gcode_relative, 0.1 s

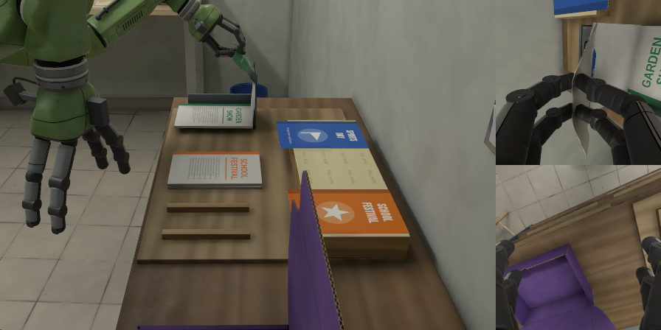R 569 -105 266, 0 0 -100, 0 100 0, 126, tips 18 -74 147, 18 74 147, -18 74 147, -18 -74 147. L 496 664 217, 71 28 -64, -60 -23 -77, 0, tips 18 3 145, 18 -8 147, -18 -8 146, -18 3 144. Base. Camera 969 -575 644, -29 81 -50, 94 34 2

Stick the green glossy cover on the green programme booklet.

T2 G91 G1 X-14.8 Y-5.3 Z-7.7 A0.0 B0.0 C0.0 S0.6
